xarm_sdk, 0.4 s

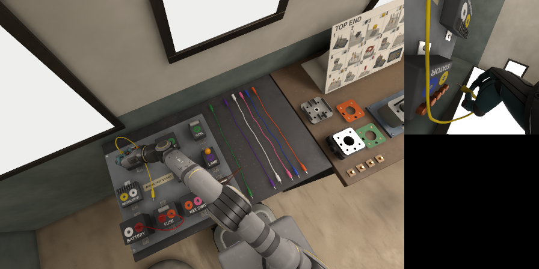R 658 351 112, 82 35 -45, -34 93 11, 1, tips 16 28 90, 15 48 92, 6 37 53. Base. Camera 282 130 901, 35 -11 -93, -45 -89 -6
arm.set_servo_cartesian([658.0, 350.8, 111.8, 166.3, 62.5, -172.0])
arm.set_gripper_position(15)
arm.move_thumb(16.0, 28.4, 90.5)
arm.move_index(15.3, 47.6, 92.0)
arm.move_middle(5.5, 37.4, 52.6)
base.move(0.0, 0.0, 0.0)

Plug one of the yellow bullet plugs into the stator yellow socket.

arm.set_servo_cartesian([658.9, 353.1, 111.8, 165.9, 62.7, -172.6])
arm.set_gripper_position(0)
arm.move_thumb(16.0, 32.9, 88.5)
arm.move_index(16.4, 43.1, 90.0)
arm.move_middle(5.5, 37.4, 53.4)
base.move(0.0, -0.1, 0.0)
